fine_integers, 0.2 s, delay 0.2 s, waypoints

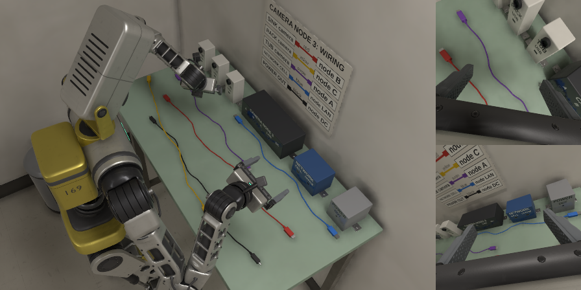R 420 -277 256, 88 30 -37, 22 -94 -25, 110. L 460 224 139, 38 45 -81, 76 -65 0, 110. Base. Camera -14 -808 1222, 29 56 -78, 89 -45 1
42003,-27727,25612,-23568,-682,-15302,11000,46004,22386,13890,-25102,-11532,-8195,11000,0,0,0

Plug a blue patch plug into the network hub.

44468,-30336,22129,-25691,2539,-15448,11000,47145,20312,12495,-24289,-12659,-7930,11000,-42,-4,4
